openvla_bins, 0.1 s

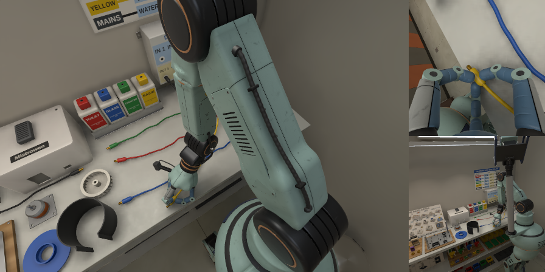R -108 219 667, -39 82 42, 50 -19 85, 12, tips 0 -13 130, 14 6 132, -14 6 132. Base. Head -32 58. Camera 695, 0 -53 -85

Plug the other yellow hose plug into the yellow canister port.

127 125 124 128 128 128 1 128 128 128 128 128 128 129 128 127 128 128 128 128 128
